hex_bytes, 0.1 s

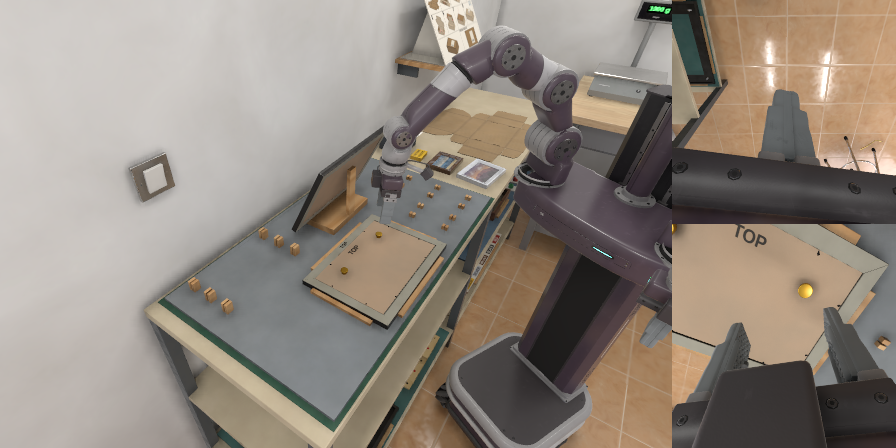R 131 620 847, -8 100 -2, 0 2 100, 70. L 555 578 417, 1 100 1, 69 0 -72, 0. Base. Camera 758, 0 62 79, 100 0 0

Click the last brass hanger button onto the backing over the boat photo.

80D73373F8148216E3413800804801800800800FFC800800800
